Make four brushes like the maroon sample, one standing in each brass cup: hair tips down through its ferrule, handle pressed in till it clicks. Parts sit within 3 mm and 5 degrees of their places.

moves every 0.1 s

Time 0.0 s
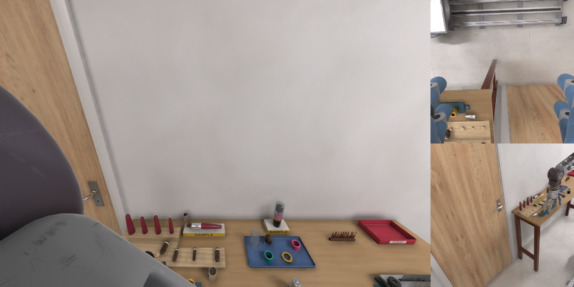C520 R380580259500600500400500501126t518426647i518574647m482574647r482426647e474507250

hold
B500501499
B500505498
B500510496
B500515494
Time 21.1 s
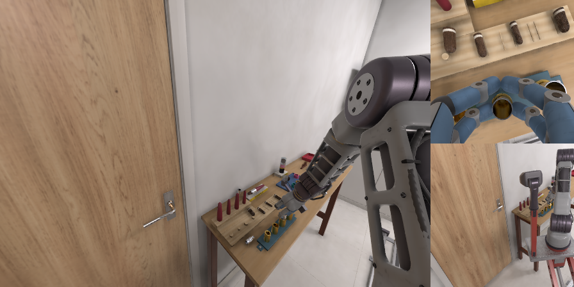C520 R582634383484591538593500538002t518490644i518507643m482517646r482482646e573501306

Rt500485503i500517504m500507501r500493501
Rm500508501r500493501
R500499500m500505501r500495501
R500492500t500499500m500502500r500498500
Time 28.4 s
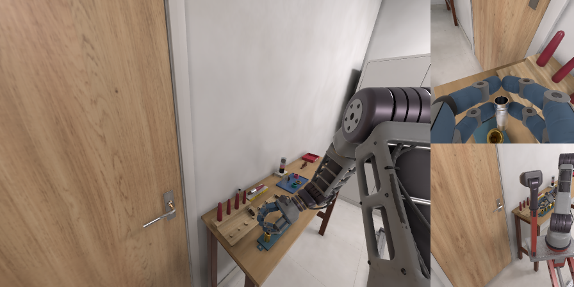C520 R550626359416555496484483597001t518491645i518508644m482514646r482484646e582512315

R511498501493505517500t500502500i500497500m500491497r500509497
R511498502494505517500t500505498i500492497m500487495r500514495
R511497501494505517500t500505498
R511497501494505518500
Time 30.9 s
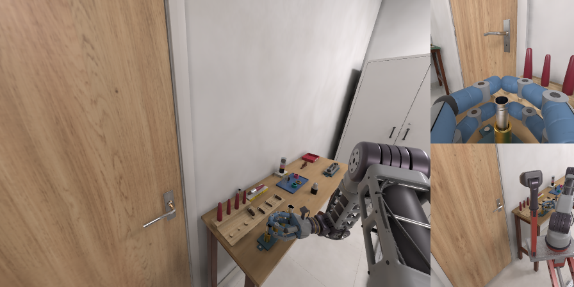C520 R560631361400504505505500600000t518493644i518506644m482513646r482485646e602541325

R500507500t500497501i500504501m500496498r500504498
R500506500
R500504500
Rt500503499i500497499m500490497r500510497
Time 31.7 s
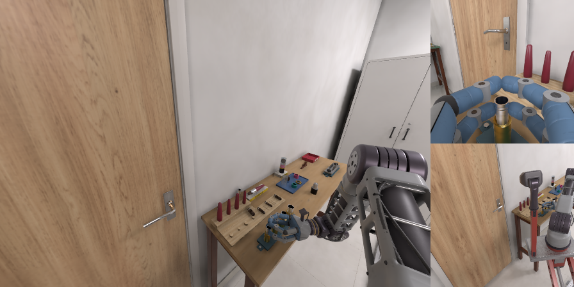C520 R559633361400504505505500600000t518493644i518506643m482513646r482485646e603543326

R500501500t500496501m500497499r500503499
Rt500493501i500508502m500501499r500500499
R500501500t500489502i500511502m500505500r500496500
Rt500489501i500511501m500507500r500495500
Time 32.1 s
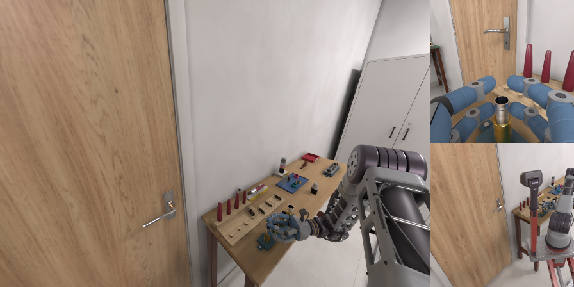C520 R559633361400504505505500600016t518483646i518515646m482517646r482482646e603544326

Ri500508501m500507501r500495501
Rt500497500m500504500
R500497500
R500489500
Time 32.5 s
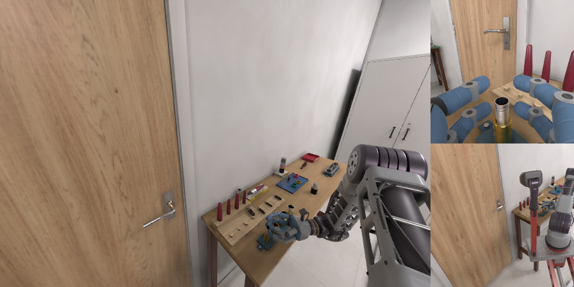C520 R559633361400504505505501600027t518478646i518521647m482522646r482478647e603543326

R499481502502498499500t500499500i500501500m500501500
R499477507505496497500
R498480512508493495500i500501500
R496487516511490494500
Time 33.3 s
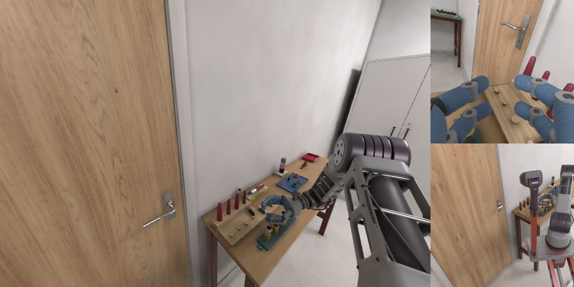C520 R557623372404521484478474594029t518478646i518522647m482522646r482478647e593536328

R496498519514489493500
R496498519514489493500
R496498518514489493500
R495498518513489493500
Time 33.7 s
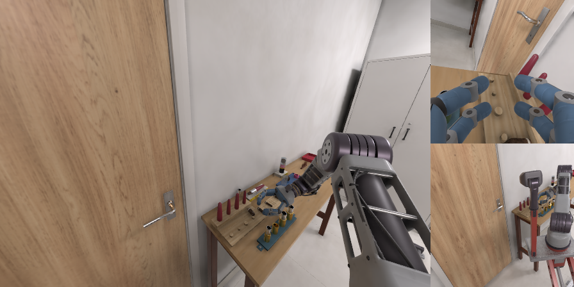C520 R555623379410535474460459582029t518478646i518522647m482522646r482478647e587537331

R495498518513489493500
R495498518514488492500
R495498518514488492500
R495498518514489493500
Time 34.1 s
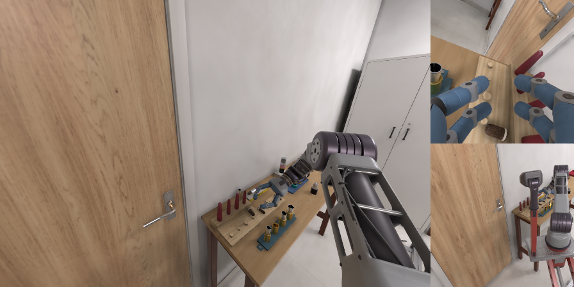C520 R554623387420550468442450564029t518478646i518522647m482522646r482478647e581536333

R495499518513489493500
R495498518513489493500
R495498518514488493500
R495498518514488493500
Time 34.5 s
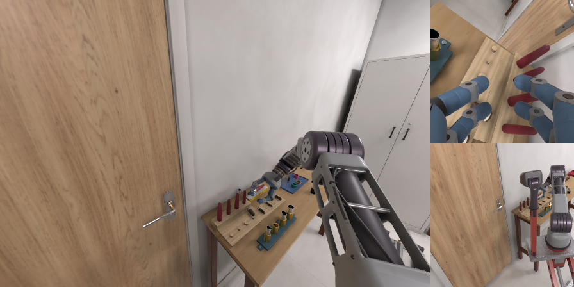C520 R552622394431564466428445542029t518478646i518522647m482522646r482478647e575536335

R495498517513489493500
R495499517513489492500
R495498517514489492500
R494498518514488493500
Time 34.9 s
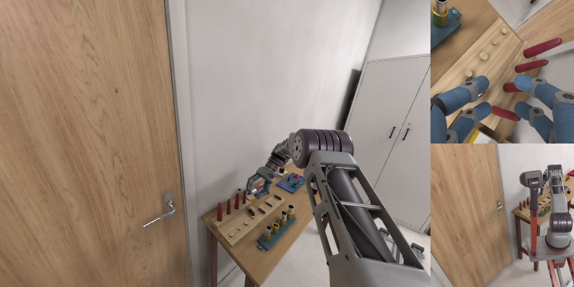C520 R550622402444578470417448519029t518478646i518522647m482522646r482478647e569535336

R495498517514488493500
R495499517513489493500
R495498517514489493500
R495499518514489492500
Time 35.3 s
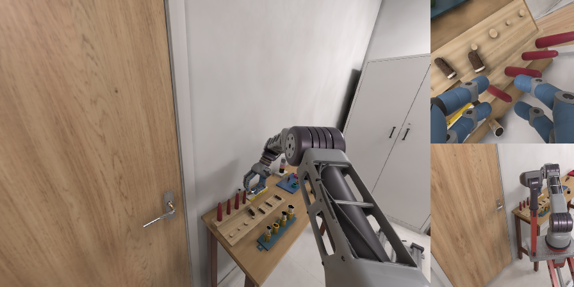C520 R548622409457588478411455494029t518478646i518522647m482522646r482478647e564533336

R495498517514489492500
R495499516513488493500
R495499516513488493500
R495499517514489493500
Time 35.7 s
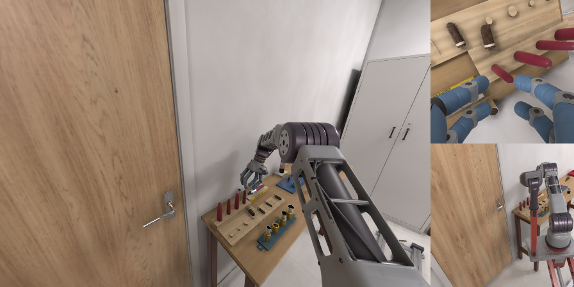C520 R546621417470595490410468471029t518478646i518522647m482522646r482478647e559530335

R495499517514489493500
R496501516514488492500
R495505516514488492500
R495509516514489493500
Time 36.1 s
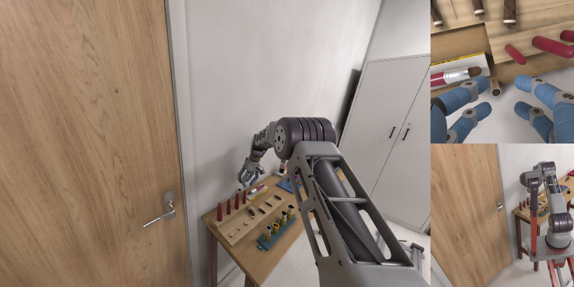C520 R545623424480598505414485451029t518478646i518522647m482522646r482478647e554527333

R495519516513490494500
R496530514511491494500
R498535510508493495500
R499529505505496498500
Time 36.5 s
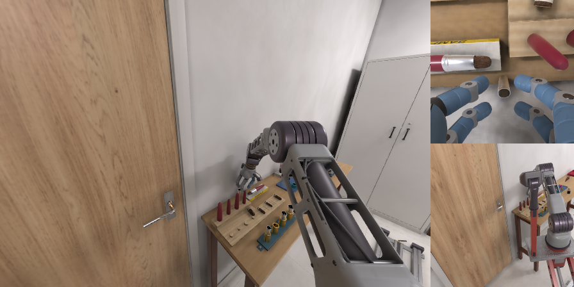C520 R543635430486598517420499440029t518478646i518522647m482522646r482478647e552529335

R499518501
R500508500
hold
hold
R497505502
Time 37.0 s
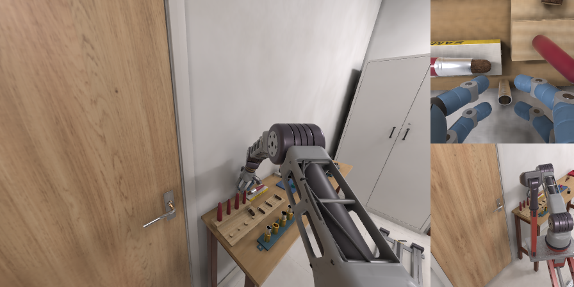C520 R543638430486597518420500439029t518478646i518522647m482522646r482478647e552531336

R494510504
R494513504
R496511503
R498510502
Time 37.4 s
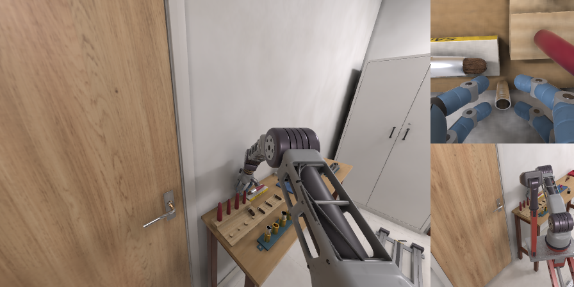C520 R541642431486597518420500439029t518478646i518522647m482522646r482478647e550535337

R499510501
R500507500
hold
hold
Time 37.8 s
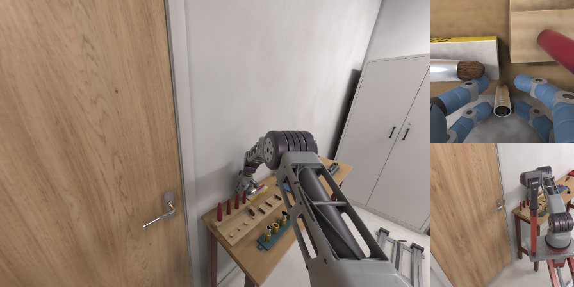C520 R541645431486597518420500439029t518478646i518522647m482522646r482478647e550537338

Rt500501500i500498500m500499500r500503500
Rt500505500i500495500m500495500r500506500
Rt500508500i500495500m500492500
Rt500504500i500495500m500494500r500506500
Rt500504500i500495500m500495500r500506499
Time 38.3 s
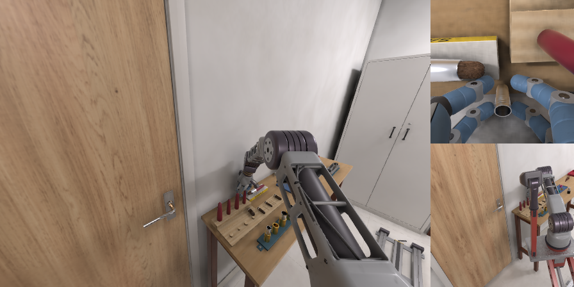C520 R541645431486597518420500440017t518484646i518517647m482518647r482483647e550536338

Rt500504500i500495500m500501500r500501499
Rt500502499i500497498m500495498r500506497
Rt500504498i500493497m500489496r500511496
Rt500506497i500490495m500485494r500515494
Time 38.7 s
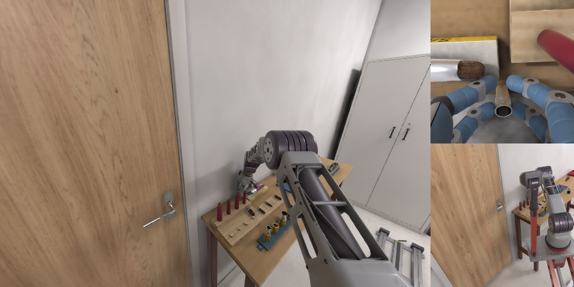C520 R541645431486597518420500439009t518487645i518512645m482518647r482484646e550536338

hold
Rm500485495
Rm500486495
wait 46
R500499500
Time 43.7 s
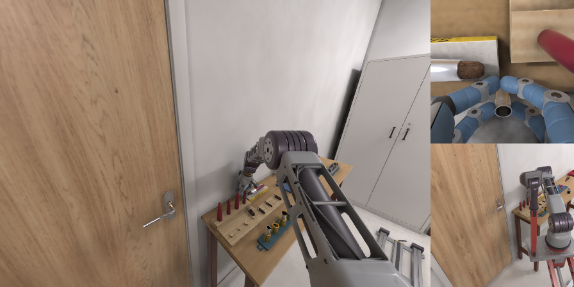C520 R541645431486597518420500440000t518492644i518505642m482517646r482485646e550536338

R501492499
R502483497
R503468495500503499500
R503458492500506499500
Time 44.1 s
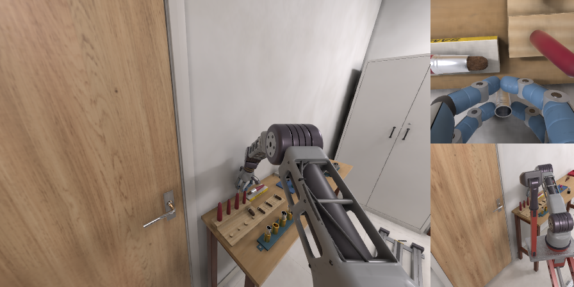C520 R542635430487597518419500442000t518492644i518505642m482517646r482485646e550531336

R505456486500511500500
R509464480500515500500
R511474476500518500500
R511483475499519500500
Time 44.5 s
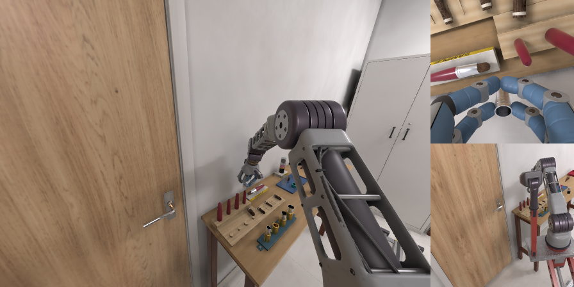C520 R546622421492597521408500461000t518492644i518505642m482517646r482485646e551517326

R512492475499519500500
R512496474500519500500
R511499474500519500500
R511500475500519500500
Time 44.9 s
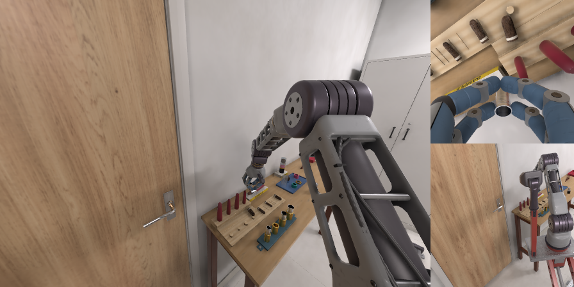C520 R551620411497597523401500488000t518492644i518505642m482517646r482485646e552508318

R512502475500519500500
R512503474499518500500
R512503475499518500500
R512503475500519500500
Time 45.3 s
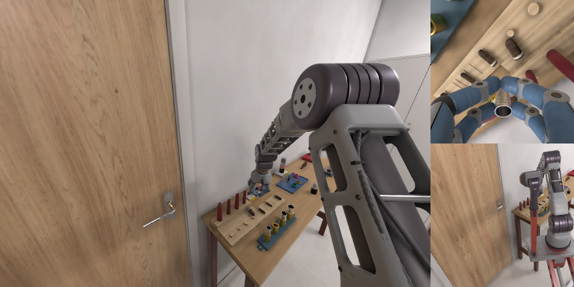C520 R556621400503597522401500516000t518492644i518505642m482517646r482485646e552502312

R512503474500519500500
R512503474500519500500
R512503475500519500500
R511503475499519500500
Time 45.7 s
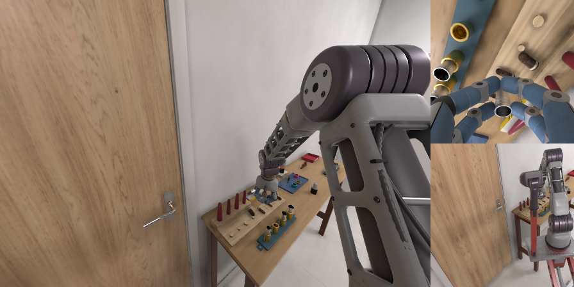C520 R562622389509597521409499542000t518492644i518505642m482517646r482485646e553498307

R511503476499519500500
R512503475500519499500
R512503475500519499500
R512503475500519500500
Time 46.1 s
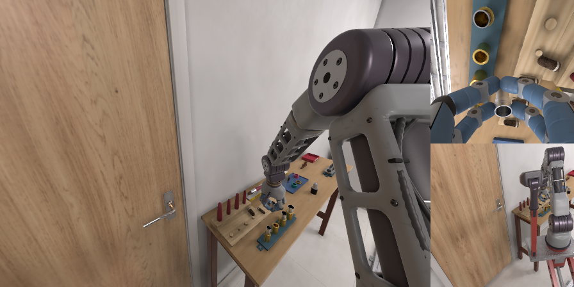C520 R567624379515597517424500566000t518492644i518505642m482517646r482485646e554495303

R511506476499518500500
R510509479499516500500
R507513486500511500500
R504515492500506500500
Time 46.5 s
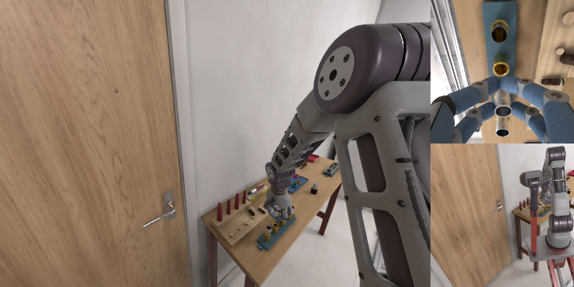C520 R571628371518597514439500579000t518492644i518505642m482517646r482485646e555494302

R501510497
hold
hold
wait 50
R496502497
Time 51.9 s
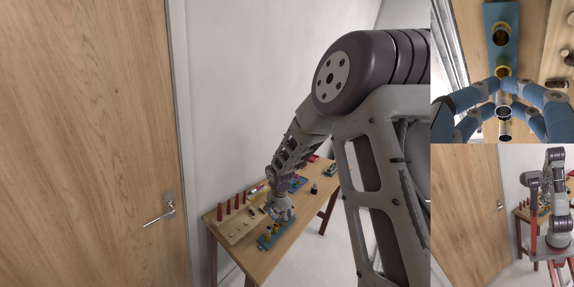C520 R571630371518597513440500580000t518492644i518505642m482517646r482485646e555495303

R491503494501500501500
R489503493501500502500
R490503493501500502500
R494506496
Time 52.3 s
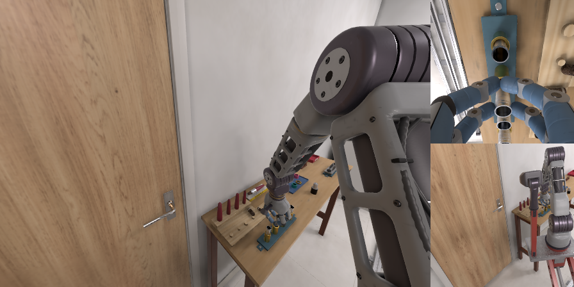C520 R567631368516598514440498580000t518492644i518505642m482517646r482485646e554494302

R498507499
R500508500
R500506499
R500506500
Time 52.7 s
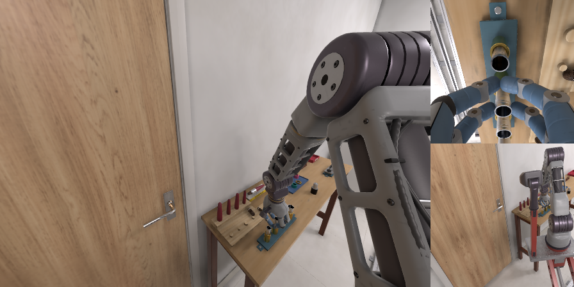C520 R566634367516598515440498580000t518492644i518505642m482517646r482485646e553495304

R500506500
hold
hold
hold
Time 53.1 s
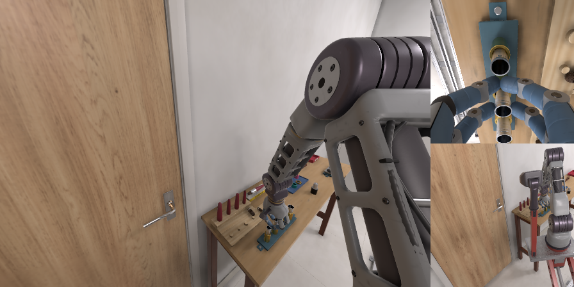C520 R566635368516598515440498580000t518492644i518505642m482517646r482485646e554496305

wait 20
R500501500i500499500r500514495
Rt500497501i500504501m500492497r500508497
R500501500t500490502i500512503m500500499r500498499
Rt500486503i500517504m500506500r500492500
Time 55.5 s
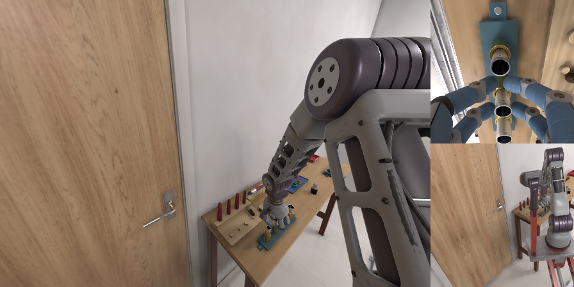C520 R566636368516598515440498580010t518486645i518512644m482518646r482483646e554496305

Rm500507500r500492500
R500499500t500494501r500493501
R500492500m500503500r500497500
R501483501500501500500t500502500i500498500m500498500r500502500
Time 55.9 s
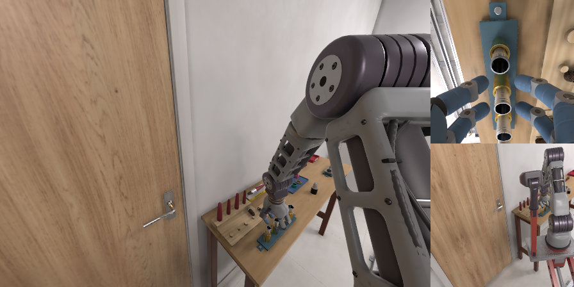C520 R566634367516598515440498580029t518477647i518523647m482524646r482476647e554496304

R503475507500505501500i500497499
R505474514500509502500t500506498i500492498m500493498r500508498
R508482522500514502500t500501500i500499500m500499500r500502500
R510493526500518503500t500502500i500498500m500498500r500502500
